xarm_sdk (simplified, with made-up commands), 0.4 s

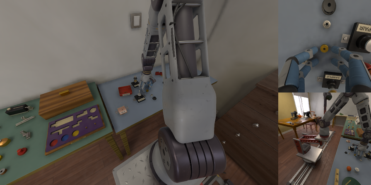R 775 -194 21, 0 0 -100, -14 99 0, 33, tips 18 -24 146, 18 24 146, -18 25 147, -18 -24 147. Base. Head -31 45. Camera 306 149 549, 61 -36 -71, -51 -86 0
arm.set_servo_cartesian([775.0, -193.5, 20.9, -179.9, 0.1, -171.7])
arm.set_gripper_position(220)
arm.move_thumb(18.4, -24.4, 146.4)
arm.move_index(18.4, 24.2, 146.4)
arm.move_middle(-18.4, 24.5, 146.6)
arm.move_ring(-18.4, -24.1, 146.8)
base.move(0.0, 0.0, 0.0)
head.move(-30.6, 45.0)

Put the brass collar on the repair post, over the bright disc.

arm.set_servo_cartesian([775.0, -192.9, 16.3, -179.9, 0.1, -168.3])
arm.set_gripper_position(218)
arm.move_thumb(18.4, -24.5, 146.1)
arm.move_index(18.4, 23.9, 146.5)
arm.move_middle(-18.4, 23.8, 146.4)
base.move(0.1, 0.1, 0.0)
head.move(-30.7, 44.9)
